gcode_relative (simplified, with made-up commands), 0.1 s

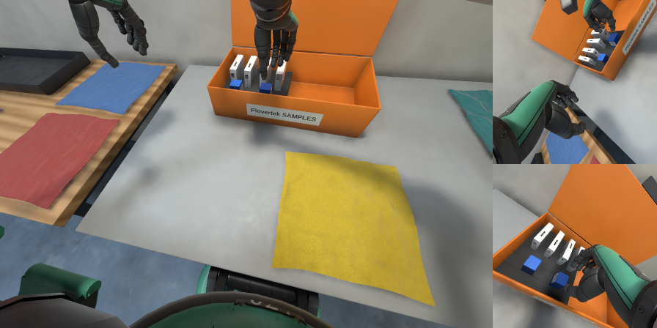R 601 64 136, 1 0 -100, 100 -9 1, 38, tips 15 21 124, 21 73 125, 4 74 125, -13 74 122, -28 76 109. L 489 332 209, 10 23 -97, -90 43 1, 45, tips 15 -17 124, 21 -77 126, 4 -77 126, -13 -78 122, -27 -79 110. Base. Head 12 44. Camera 189 17 361, 50 15 -86, 20 -98 -6

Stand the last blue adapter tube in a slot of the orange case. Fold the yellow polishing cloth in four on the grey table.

T1 G91 G1 X0.0 Y0.0 Z0.0 A0.0 B0.0 C0.0 S37.7
T2 G91 G1 X0.0 Y0.0 Z0.0 A0.0 B0.0 C0.0 S44.7
